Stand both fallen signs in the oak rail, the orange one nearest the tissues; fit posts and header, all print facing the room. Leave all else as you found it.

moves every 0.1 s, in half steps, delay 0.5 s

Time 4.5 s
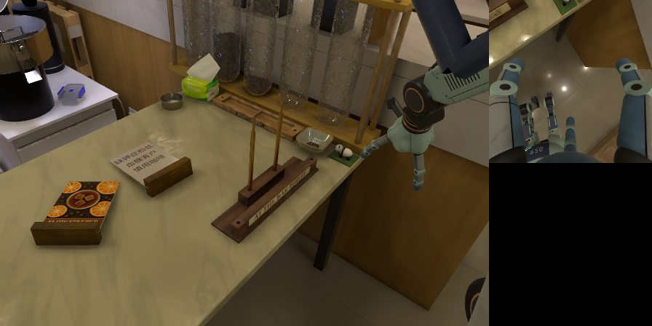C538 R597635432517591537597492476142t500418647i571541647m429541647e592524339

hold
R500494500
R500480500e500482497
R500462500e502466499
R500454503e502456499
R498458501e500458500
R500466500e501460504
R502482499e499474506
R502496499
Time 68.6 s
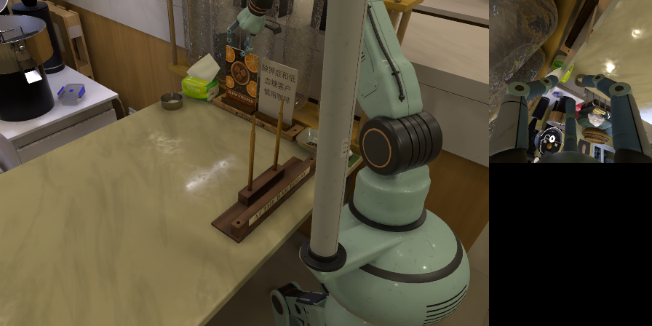C538 R498619564470591529435503424044t500470647i526515647m474515647e551541470

R496490389480522507500
R496490389480520507500
R497492408484516505500
R498494430487514502500
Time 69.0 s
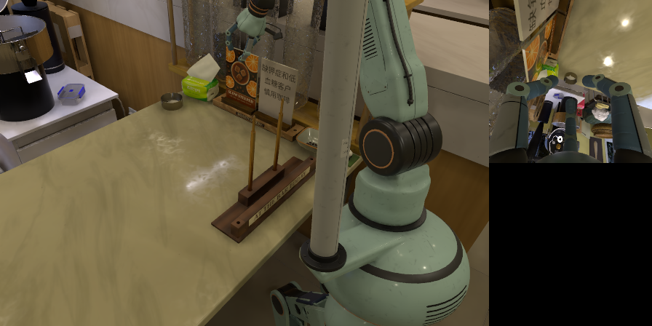C538 R497615541469592524425492434044t500470647i526515647m474515647e555528455

R497494438488512501500
R496494436488512501500
R497492418487516502500
R496490399484520505500
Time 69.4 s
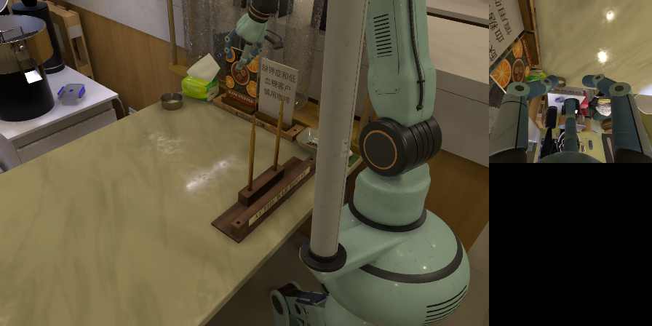C538 R497613517468593517416481449044t500470647i526515647m474515647e560519441

R497488391482520503500
R496488389482520503500
R496488389481522504500
R496488389481522504500
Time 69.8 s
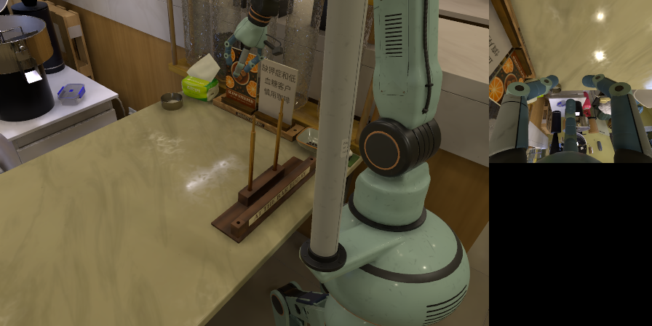C538 R496611502469594513412476459044t500470647i526515647m474515647e564515433

R495488388481520501500
R495488388481520501500
R495488388478522501500
R496488389480522500500
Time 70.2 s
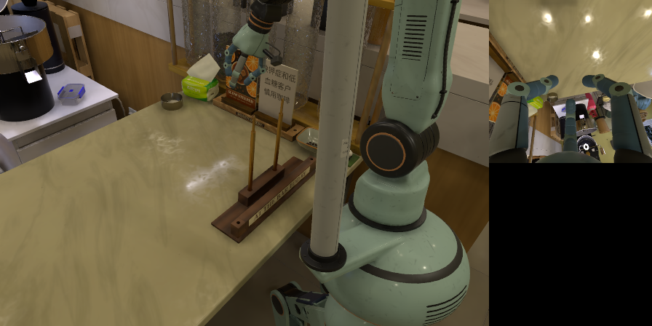C538 R496609478468594507407470477044t500470647i526515647m474515647e572512421

R496488389480520500500
R496490386480520500500
R495492388480520500500
R496496392480520500500
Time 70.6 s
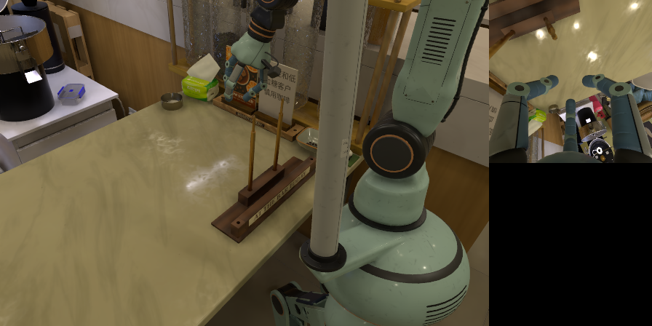C538 R495606454467594500406467497044t500470647i526515647m474515647e583511414

R497508421486514501500
R496516451490508500500
R498516477493504500500
R497510492
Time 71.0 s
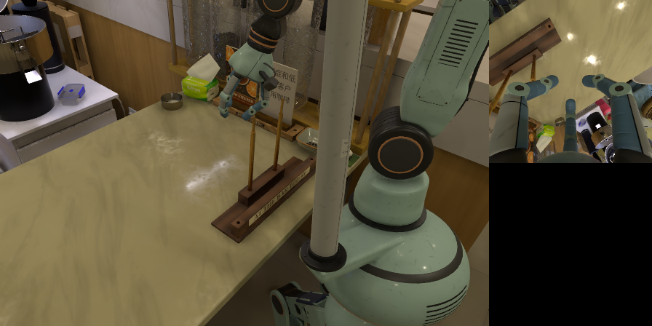C538 R495604429468594494406469517044t500470647i526515647m474515647e593512414

hold
hold
R500500500
hold
